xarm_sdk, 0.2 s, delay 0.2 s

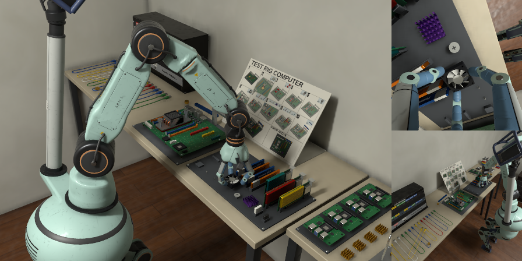R 359 -191 34, 0 0 -100, -50 87 -1, 54, tips 0 -35 146, 29 17 146, -31 18 146. Base. Camera -385 -991 891, 50 69 -52, 81 -59 0
arm.set_servo_cartesian([359.0, -191.2, 34.3, -179.7, 0.1, -150.2])
arm.set_gripper_position(322)
arm.move_thumb(0.0, -35.2, 145.7)
arm.move_index(29.1, 16.9, 146.0)
arm.move_middle(-30.8, 18.1, 146.2)
base.move(0.0, 0.0, 0.0)

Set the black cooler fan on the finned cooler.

arm.set_servo_cartesian([364.9, -148.1, 94.8, -179.7, 0.1, -150.2])
arm.set_gripper_position(232)
arm.move_thumb(0.0, -28.0, 143.9)
arm.move_index(21.9, 13.1, 144.0)
arm.move_middle(-21.4, 11.5, 143.2)
base.move(-0.1, 0.2, 0.0)
